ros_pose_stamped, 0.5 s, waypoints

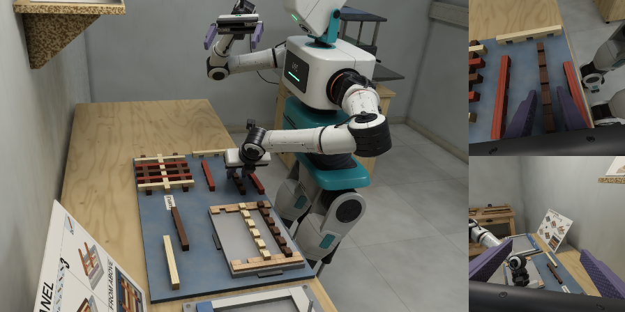R 395 86 435, 38 89 -23, 90 -42 -12, 128. L 366 151 35, 1 -65 -76, -100 -2 0, 38. Base. Camera 686 1284 706, -23 -86 -46, -97 23 6
right_pose: {position: {x: 0.3950, y: 0.0863, z: 0.4351}, orientation: {x: -0.682, y: -0.390, z: -0.494, w: 0.374}}
right_gripper: {position: 0.1280}
left_pose: {position: {x: 0.3659, y: 0.1514, z: 0.0354}, orientation: {x: 0.669, y: -0.656, z: 0.249, w: 0.245}}
left_gripper: {position: 0.0381}
base: {forward: 0.0000, left: 0.0000, turn_left: 0.000}

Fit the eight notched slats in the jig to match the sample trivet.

left_pose: {position: {x: 0.3667, y: 0.1512, z: 0.0336}, orientation: {x: 0.669, y: -0.656, z: 0.250, w: 0.244}}
left_gripper: {position: 0.0001}
base: {forward: -0.0001, left: 0.0001, turn_left: 0.000}
